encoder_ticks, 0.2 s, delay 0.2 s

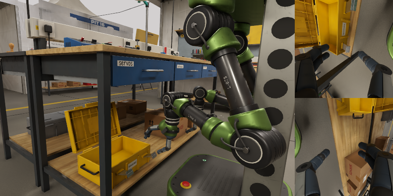R joints -22 -36 143 0 -107 22, 307 -165 239, 64 0 -77, 77 0 64, 72, tips 0 -45 146, 12 44 147, -12 44 147. L joints -22 -36 143 0 -107 22, 308 165 239, 65 0 -76, -76 0 -65, 73, tips 0 46 146, 12 -44 147, -12 -44 147. Torso joints 160. Camera -103 817 585, 56 -81 -17, -82 -58 2
1798,1640,3677,2047,825,2296,72,0,-45,146,12,44,147,-12,44,147,1799,1640,3676,2046,830,2295,73,0,46,146,12,-44,147,-12,-44,147,160

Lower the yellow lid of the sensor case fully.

1798,1643,3685,2047,815,2296,73,0,-46,146,12,44,146,-12,44,146,1798,1642,3684,2046,819,2295,73,0,46,146,12,-45,147,-12,-45,147,118
